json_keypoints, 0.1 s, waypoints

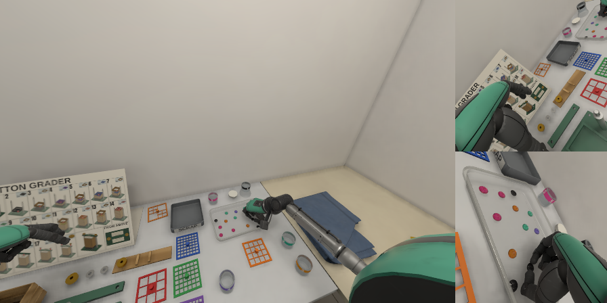R 484 -333 -1, 7 -11 -99, 87 49 1, 4, tips 18 32 106, 18 60 107, 6 43 74, -10 40 66, -22 39 60. L 402 270 251, 1 0 -100, -87 49 -1, 96, tips 15 12 123, 24 -105 124, 6 -106 125, -10 -40 66, -22 -39 60. Base. Camera 104 -35 617, 80 -35 -48, -39 -92 2
{"right": {"points": [475.0, -319.9, 118.1, 473.2, -339.4, -0.9, 494.4, -327.5, -0.7], "thumb": [17.7, 32.1, 106.2], "index": [18.3, 59.6, 107.4], "middle": [6.3, 43.4, 74.4], "ring": [-9.9, 40.4, 66.4], "little": [-21.6, 39.1, 59.6]}, "left": {"points": [401.4, 269.7, 370.6, 351.8, 298.2, 250.2, 453.2, 241.8, 251.0], "thumb": [15.1, 12.3, 123.0], "index": [23.9, -105.4, 124.3], "middle": [6.0, -106.2, 125.3], "ring": [-10.2, -39.7, 66.0], "little": [-21.7, -38.6, 59.9]}, "base": [0.0, 0.0, 0.000]}

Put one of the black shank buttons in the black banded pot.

{"right": {"points": [474.6, -320.4, 119.4, 473.2, -339.4, 0.4, 491.6, -329.0, 0.4], "thumb": [17.8, 33.2, 106.0], "index": [18.3, 56.7, 106.1], "middle": [6.4, 43.5, 70.4], "ring": [-9.9, 40.4, 62.7], "little": [-20.6, 39.1, 57.6]}, "left": {"points": [402.1, 268.4, 370.4, 352.4, 296.9, 250.1, 453.8, 240.5, 250.7], "thumb": [15.1, 12.0, 123.1], "index": [23.1, -105.7, 124.2], "ring": [-10.2, -39.8, 65.9], "little": [-21.2, -38.5, 61.2]}, "base": [0.2, -0.4, 0.001]}
